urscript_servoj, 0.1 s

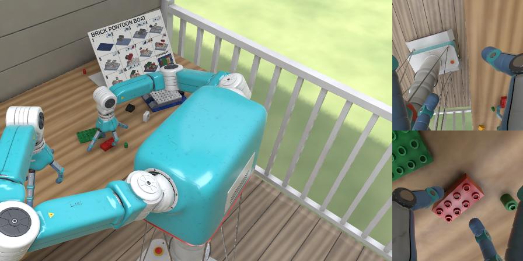R joints 67 28 -64 89 -111 92 81, 463 -84 39, 0 -1 -100, -98 19 -1, 46, tips 0 -30 123, 94 0 110, 0 29 123, -95 0 110. L joints 114 95 -89 128 -62 91 83, 331 331 301, 1 0 -100, 87 49 0, 73, tips 0 43 123, 94 0 111, 0 -43 123, -93 0 111. Torso joints 392. Base. Camera -287 727 1134, 30 -66 -68, -86 -50 10
servoj([1.1689, 0.4914, -1.1207, 1.5521, -1.9361, 1.6103, 1.4070]) # right
rq_move(163) # right
set_thumb([0.000, -0.030, 0.123]) # right
set_index([0.094, 0.000, 0.110]) # right
set_middle([0.000, 0.029, 0.123]) # right
set_ring([-0.095, 0.000, 0.110]) # right
servoj([1.9878, 1.6624, -1.5490, 2.2280, -1.0885, 1.5814, 1.4552]) # left
rq_move(107) # left
set_thumb([0.000, 0.043, 0.123]) # left
set_index([0.094, 0.000, 0.111]) # left
set_middle([0.000, -0.043, 0.123]) # left
set_ring([-0.093, 0.000, 0.111]) # left
set_torso([0.392])
set_base([0.000, 0.000, 0.0000])

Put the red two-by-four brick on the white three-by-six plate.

servoj([1.1525, 0.4800, -1.1353, 1.5326, -1.9566, 1.5861, 1.3998]) # right
rq_move(183) # right
set_thumb([0.000, -0.024, 0.123]) # right
set_index([0.097, 0.000, 0.108]) # right
set_middle([0.000, 0.024, 0.123]) # right
set_ring([-0.097, 0.000, 0.108]) # right
rq_move(108) # left
set_index([0.097, 0.000, 0.108]) # left
set_ring([-0.096, 0.000, 0.108]) # left
set_base([0.000, 0.000, -0.0004])
